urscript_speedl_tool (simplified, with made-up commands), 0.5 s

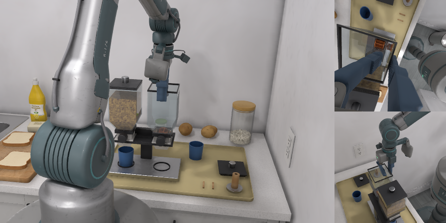R -5 358 1079, 0 100 0, -12 0 -99, 20. Camera 670, 1 35 94, 100 -3 0

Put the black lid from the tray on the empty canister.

speedl(in_tool([0.020, 0.009, -0.088, 0.00, 0.00, 0.00]), a=5)
rq_move(198)
